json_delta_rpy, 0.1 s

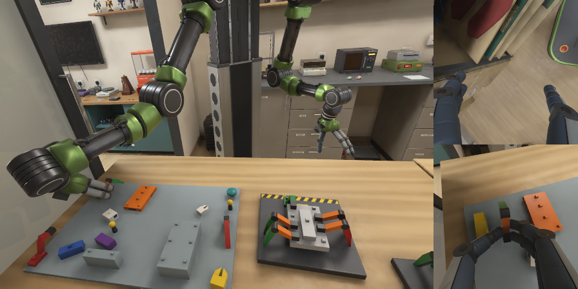R 234 -675 904, -35 51 -79, 75 65 9, 5, tips 0 -11 144, 12 11 146, -12 12 146. L 330 220 799, 42 0 -91, -91 0 -42, 126, tips 0 75 145, 12 -74 147, -12 -74 147. Base. Camera 841 -559 1312, -80 35 -48, 44 89 -8

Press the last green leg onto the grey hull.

{"right": {"position": {"x": 1.2, "y": 1.1, "z": 10.1}, "rotation": {"roll": -2.0, "pitch": -0.9, "yaw": 0.3}, "grip": 0.00}}
